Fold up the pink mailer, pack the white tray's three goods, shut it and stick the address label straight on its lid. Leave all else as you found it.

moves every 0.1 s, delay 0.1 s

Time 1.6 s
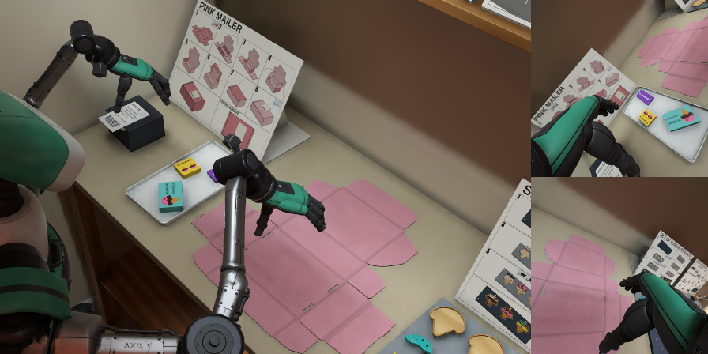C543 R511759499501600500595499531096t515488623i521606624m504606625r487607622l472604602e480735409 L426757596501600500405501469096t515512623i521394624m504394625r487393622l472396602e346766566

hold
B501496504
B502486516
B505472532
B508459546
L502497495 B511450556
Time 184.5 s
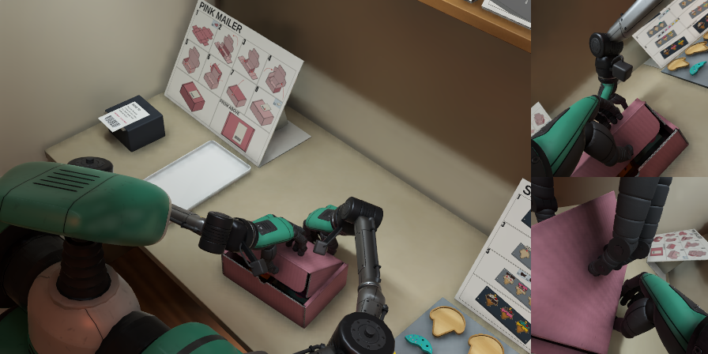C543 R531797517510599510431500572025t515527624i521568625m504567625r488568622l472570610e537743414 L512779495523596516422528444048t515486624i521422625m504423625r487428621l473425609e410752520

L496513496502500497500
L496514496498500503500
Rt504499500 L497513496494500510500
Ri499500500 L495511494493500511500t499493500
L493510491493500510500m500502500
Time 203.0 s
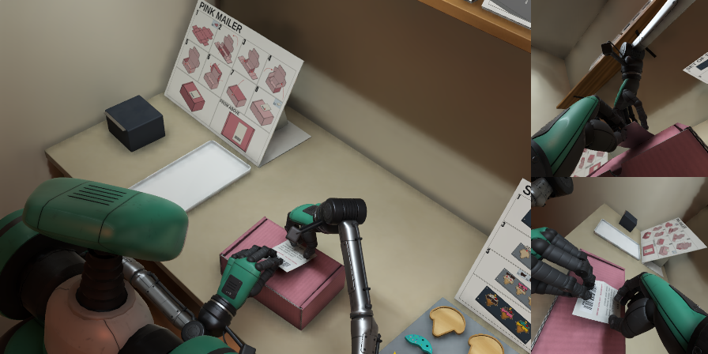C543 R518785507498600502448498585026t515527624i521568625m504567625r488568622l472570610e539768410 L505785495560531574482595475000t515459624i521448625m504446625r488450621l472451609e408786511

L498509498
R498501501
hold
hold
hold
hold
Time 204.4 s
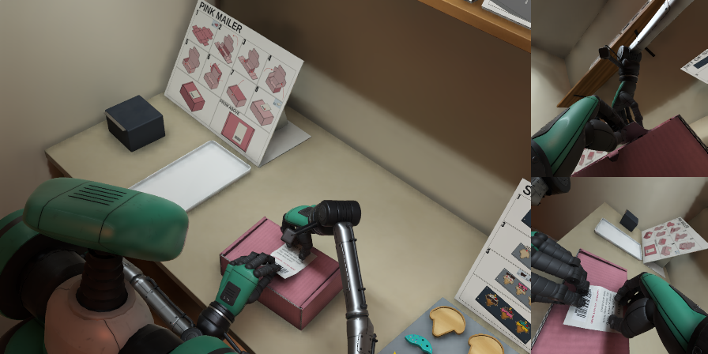C543 R517788509498600502448498585026t515527624i521568625m504567625r488568622l472570610e538769411 L504787494560531574482595475000t515459624i521448625m504446625r488450621l472451609e408787510

R500512500 Lt501494498i500505498
R500512499t499500500 Lt500498500i500502500m500501500
Lt500501500i500499500m500499500r500499500l500499500
Lt500501500i500499500m500498500r500498500l500498500
R500511500 Lt500502500i500497500m500497500r500497500l500497500
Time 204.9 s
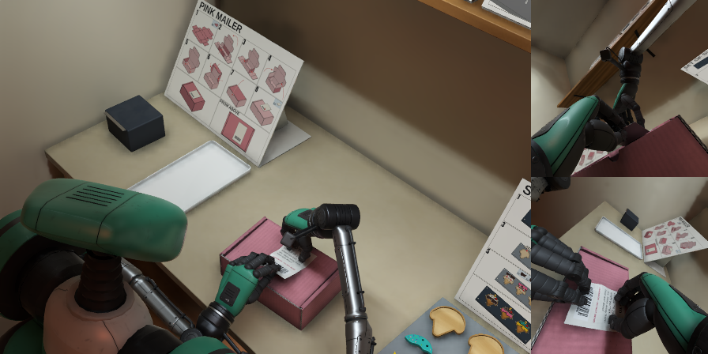C543 R517789508499600502448498585025t515527624i521568625m504567625r488568622l472570610e538769410 L504787494560531574482595475000t515460624i521447626m504445625r488449621l473450609e408787510

Rt500504500i500497500m500499500 Lt500502500i500497500m500497500r500497500l500497500
Rt500508499i500495499m500498500 Lt500506500i500493500m500495500r500493500l499493500
Rt500509498 Lt500507500r500492501l500489500
Rt500508499 Lt500507500l500491500
Rt500505499i500501500 L501500501t501505499
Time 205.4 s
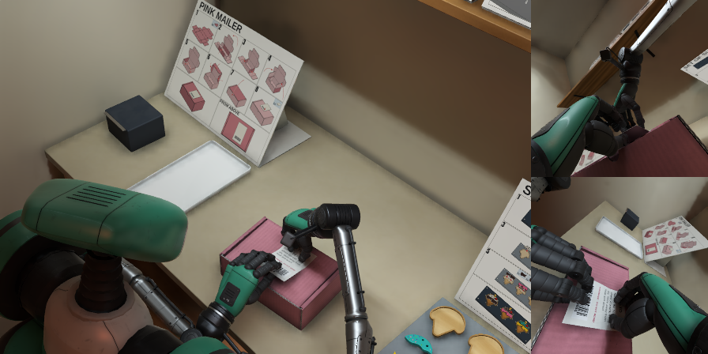C543 R517790508499600502448498585019t516530623i521563624m504566624r488568622l472570610e538770410 L504787494560531574482595475013t514467624i521440626m504440625r488440621l472438609e408787510

Rt500501500
Rt500499501i500502501m500501501
Rt500498501i500502501
Rt499497501m500502501 Lt500504501
Ri500503500
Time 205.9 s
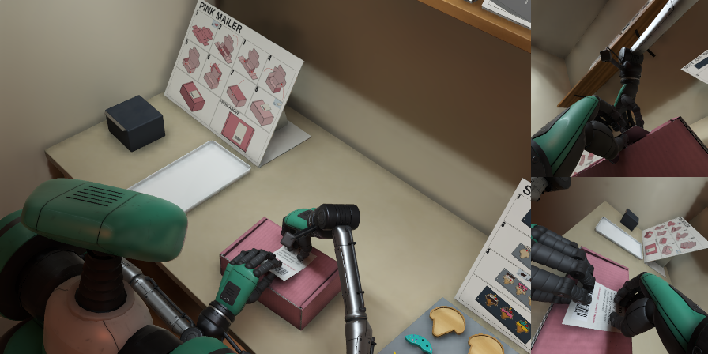C543 R517790509499600502448497585018t516531623i521563625m504565624r488568622l472570610e538770410 L504786494560531574482595475013t515467623i521439626m504439625r488439622l472437609e408787510

L500502500
Rt499496501 L498501498t500504502
L497500496t500504502
Rt499497501 L496500495
Rt499499501i500500501 L494499493e495506496
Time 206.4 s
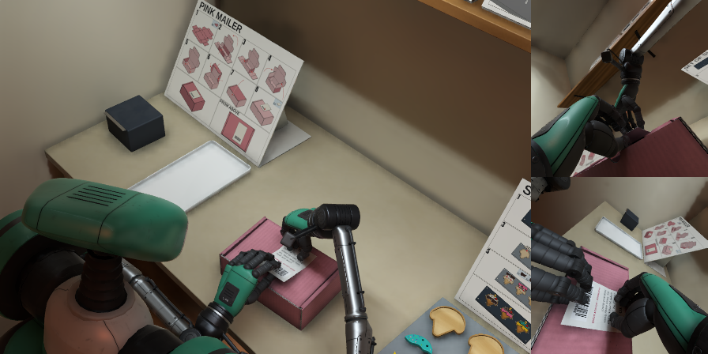C543 R517790509499600502448497585019t516531623i521565625m504565624r488568622l472570610e538770410 L504786493560531574482595475016t515470625i521439626m504439625r488439622l472437609e408787510

Rt499500501m500502501 L492499490e491510492
L489499487t500499499e491510491
Rt499499501 L490499489t500497499e491510491
Rt499498501 L491501490t500497499e490511490
Rt499497501i501501500 L488501487e491511490
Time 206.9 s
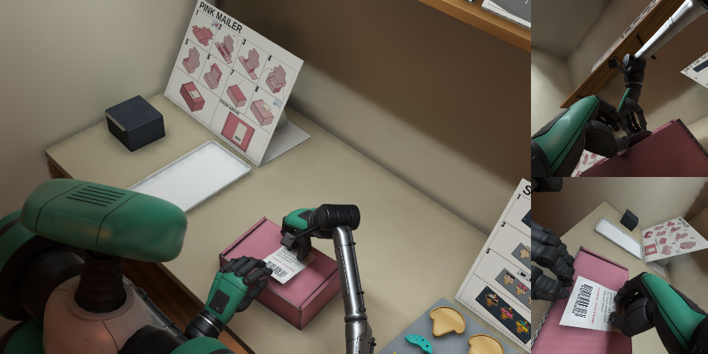C543 R517790508498600502448497585019t516531623i520565625m504565625r488568622l472570610e538770410 L498786487560531573482595475015t515469625i521439626m504439625r488439622l472437609e403793505

L487503485499500501500e489511488
L493512489495501505500e487513485
Rt499496501i500501500 L500521494490501509500
L503526497488501511500
L504524498488502511500
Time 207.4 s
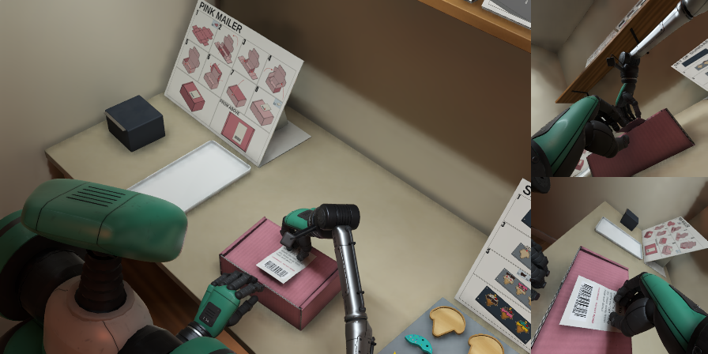C543 R517790508499600502448497585019t516531623i521566625m504565625r488568622l472570610e538770410 L495793481558543569473590466014t515468624i521439626m504439625r488439622l472437609e398798500

Rm500502501 L503515499492501507500
hold
hold
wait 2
L501501501
hold
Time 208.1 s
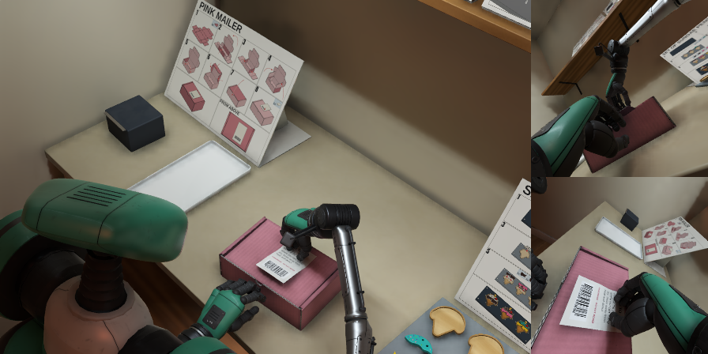C543 R517790509499600502448497585019t516531623i521566625m504565625r488568622l472570610e538770410 L495798480554554564465584458014t515468624i521439626m504439625r488439622l472437609e397799498

L501501502
hold
hold
hold
L504500504
R499511499 L507500507
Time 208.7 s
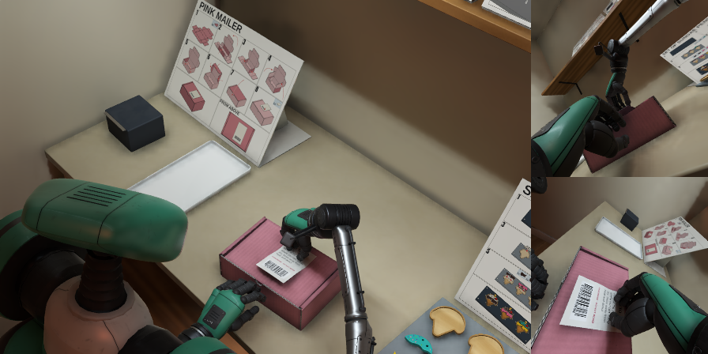C543 R517790509499600502448497585019t516531623i521566625m504565625r488568622l472570610e538770410 L496798481554554564465584458014t515468624i521439626m504439625r488439622l472437609e398799498

R495510494 L505501506
R491510489 L502501503
R488510485
R486509484
R486509483
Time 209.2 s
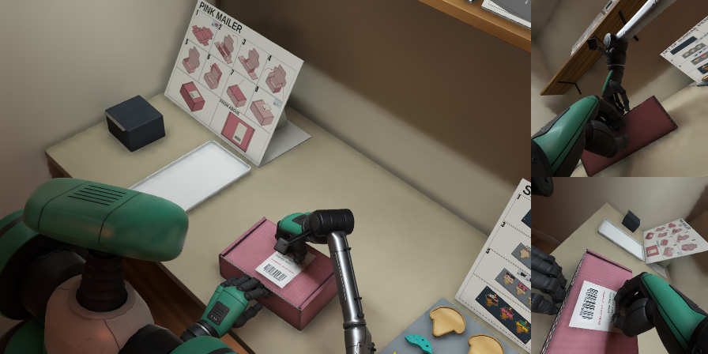C543 R514790505499600503448497585019t510533623i521566625m504567625r488568622l472570610e539771407 L497799483554554564465584458014t515468624i521439626m504439625r488439622l472437609e398799498

R487509484e502503486
R487509484
R487508484
R487508484
R488508485
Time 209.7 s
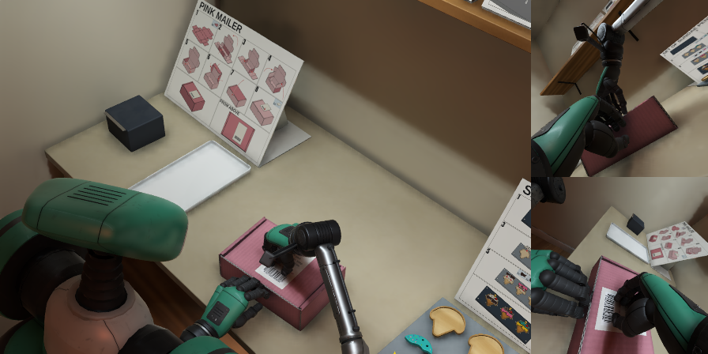C543 R506790496499600503448497585019t511532623i521566625m504566625r488568622l472570610e540772400 L497799483554554564465584458014t515468624i521439626m504439625r488439622l472437609e398798498

R492508490
hold
hold
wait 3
L500500499
hold
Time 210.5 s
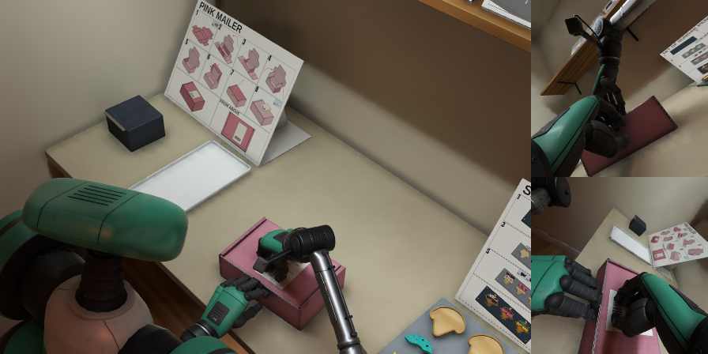C543 R505790494499600503448497585020t513531623i521566625m504567625r488568622l472570610e540773398 L497799483554554564465584458014t515468624i521439626m504439625r488439622l472437609e398798498

hold
hold
R499498499 L490493503m500499500r500499500l500499500
R500489498 L480485508t500502500i500497500m500497500r500497500l500497500e485492512
R504480496t501497500i500501500 L480482524e479484521
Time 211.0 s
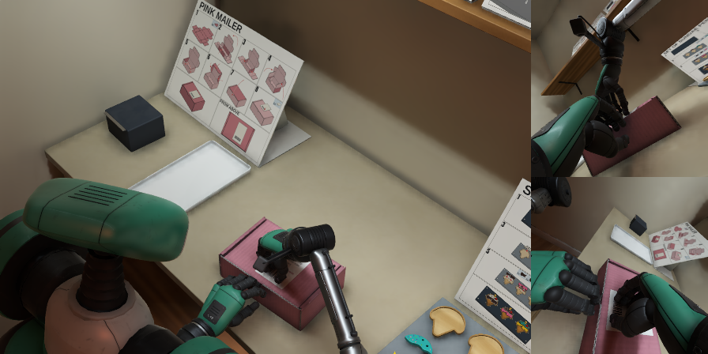C543 R505788494499600502448498585024t515528624i521566625m504567626r488568622l472570610e540772399 L493796484554554564465584458015t515468624i521438626m504438625r488438622l473436609e394797500

R510477492t500497500i500502500m500501500r500501500l500501500 L486483539m500498500r500498500l500498500e474477526
R518481487t500497500i500502500m500502500l500502500 L489484546t500503500i500497500m500497500r500497500l500497500
R525484483t500497500i500503500m500503500r500503500l500503500 L490484547i500498500m500498500l500498500
R528487480 L490484547t500504500i500496500m500496500r500496500l500496500
R528487479t500497500i500503500m500502500r500503500l500502500 L489484547t500502500i500498500m500498500r500498500l500498500
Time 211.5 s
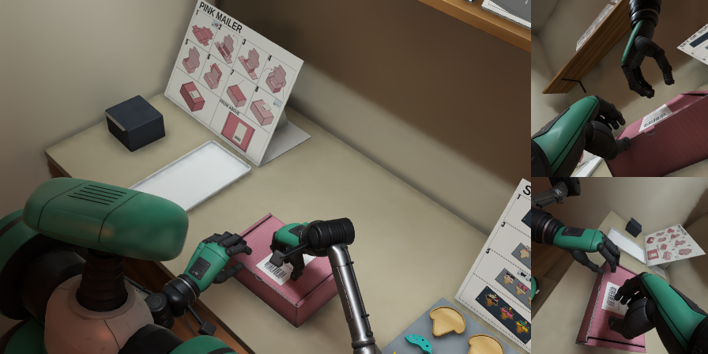C543 R515778486499600502448497585031t515524624i521570625m504570626r488571622l472573610e544767392 L486786508555554564465584458024t515473624i521434626m504434625r487433622l473431609e379783513

R527487480 L489484548t500504500i500496500m500496500r500496500l500496500
R527487480t500497500i500502500m500502500r500502500l500503500 L490484547t500502500i500498500m500498500r500498500l500498500
R528487480m500502500 L490484547t500504500i500496500m500496500r500496500l500496500
R528487480t500498500i500502500m500503500r500502500l500503500 L489485547t500502500i500498500m500498500r500498500l500498500
R528488480t500498500i500502500 L489485547t500505500i500496500m500495500r500495500l500495500
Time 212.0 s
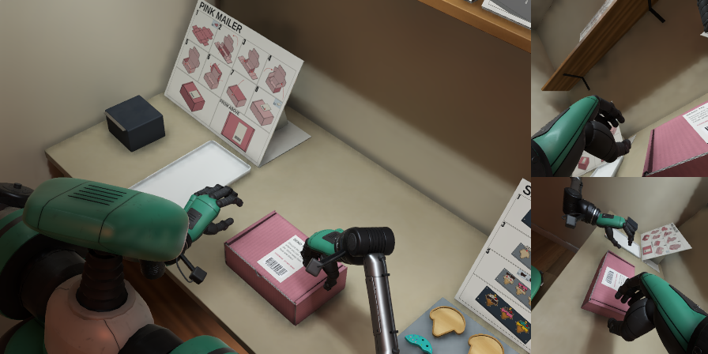C543 R529772476499600502448497585036t515521624i521572625m504573626r487573622l472576610e546764384 L481778531555554564465584458033t515477624i521429626m504429625r487429622l473427609e366768518

R525488481 L490485543m500497500
R516493488 L494490527
R505498496 L498496509t500501500
hold
hold
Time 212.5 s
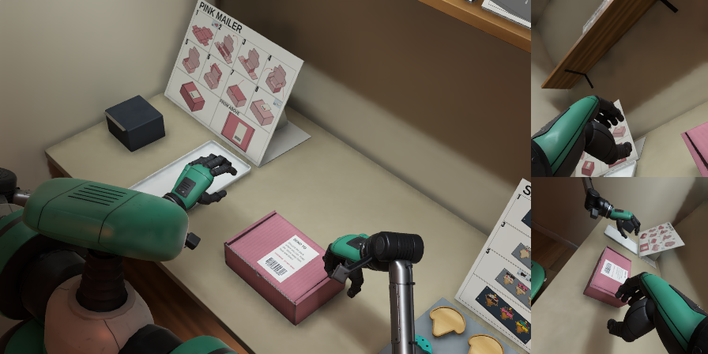C543 R537768470498600502448498585040t515519624i521574625m504574626r487574622l472577610e547761378 L477773546555554564466584458040t515481624i521426626m504426625r487425622l473423609e358757518

L500501499500500501500
hold
hold
hold
hold
hold
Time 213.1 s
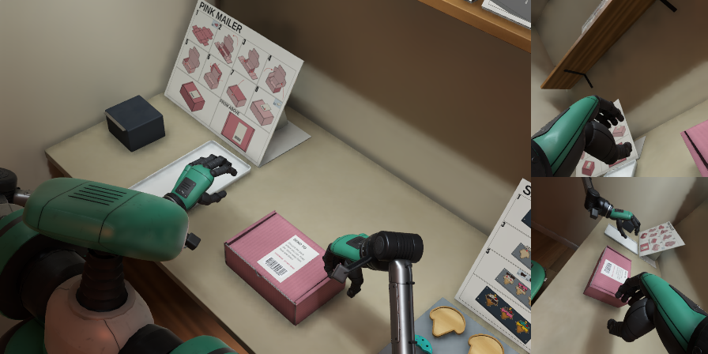C543 R537768470499600502448498585040t515519624i521574625m504574626r487574622l472577610e547761378 L477773546554555564465584458040t515481624i521426626m504426625r487425622l473423609e358757518

hold
hold
hold
hold
hold
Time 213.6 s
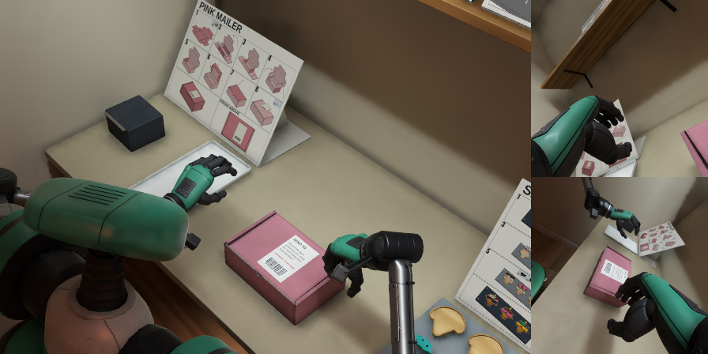C543 R537768470499600502448498585040t515519624i521574625m504574626r487574622l472577610e547761378 L477773546554555564465584458040t515481624i521426626m504426625r487425622l473423609e358757518

done
